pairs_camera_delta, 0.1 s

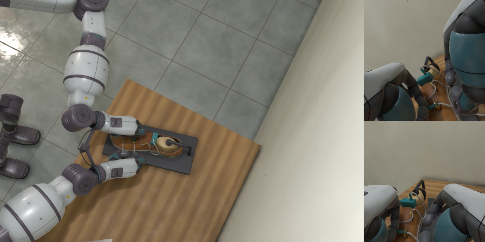R -181 119 1568, 12 -30 95, 98 18 -7, 3, tips 24 41 134, 27 75 135, 9 55 93. L -174 48 1603, 23 23 94, -97 14 21, 0, tips 25 -48 133, 28 -65 135, 9 -56 78. Base. Camera 1613, 5 -34 -94

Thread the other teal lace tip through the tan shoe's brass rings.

R: position x=+0 y=+1 z=-3 rotation rx=+0.0 ry=-0.1 rz=-0.1 grip=-1 thumb thumb_x=+0 thumb_y=+0 thumb_z=+0 index index_x=+0 index_y=+0 index_z=+0 middle middle_x=+0 middle_y=+0 middle_z=+0 | L: position x=+1 y=-5 z=-1 rotation rx=+1.7 ry=-1.0 rz=+1.9 thumb thumb_x=+0 thumb_y=-6 thumb_z=-3 index index_x=+1 index_y=+5 index_z=-3 middle middle_x=+0 middle_y=+0 middle_z=+0 | base forward=+0 left=+0 turn_left=+0.0
